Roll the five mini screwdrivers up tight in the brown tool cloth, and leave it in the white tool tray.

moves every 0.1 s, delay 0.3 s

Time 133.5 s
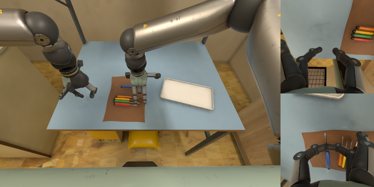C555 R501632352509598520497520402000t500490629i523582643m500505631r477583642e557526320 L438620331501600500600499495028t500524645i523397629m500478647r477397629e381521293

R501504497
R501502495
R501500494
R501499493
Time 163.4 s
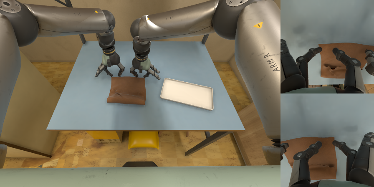C555 R501637377499599514600502495028t500476645i523599632m500522647r477602629e552531320 L463637379502600494600498495029t500524645i523398629m500478647r477398629e429535320

R500506499 L500505499
hold
hold
hold
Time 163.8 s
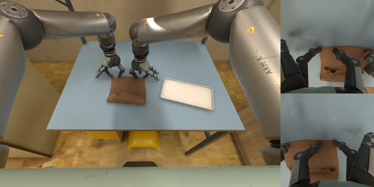C555 R500639378499599514600502495028t500476645i523599632m500522647r477602629e550534321 L463640380502600495600498495029t500524645i523398629m500478647r477398629e430538321

L501501499
R501502499 L501502499
hold
R500502499 L501503498
Rm500500501
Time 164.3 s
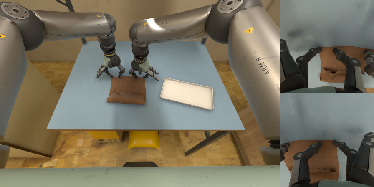C555 R500640378499599515600502495028t500476645i523599632m500522646r477602629e550534321 L463640380501600495600498496028t500524645i523398629m500478646r477398629e430538322

R498503499i500503497m500499500 L502502498
R497502499t500504499i500502498m500494499r500499501 L504503498m500499501
R496502499t500507498i500499501m500489497r500497503 L505503498
R497502499t500509498i500496503m500486496r500494505 L505503498
R497502499t500506499i500494504m500491498r500494505 L505503498t500498500m500504500
